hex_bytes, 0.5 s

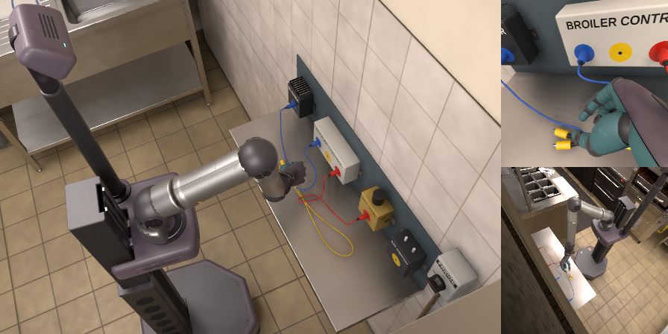R 11 1456 948, -27 71 65, 94 5 33, 6, tips 15 32 125, 15 61 125, 6 44 74, -10 41 66, -21 39 60. Base. Camera 1541, -7 84 54, 100 9 0

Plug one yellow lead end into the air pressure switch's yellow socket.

77C7E992292D809639F15800800800800800800800800800800800800800800800800800800
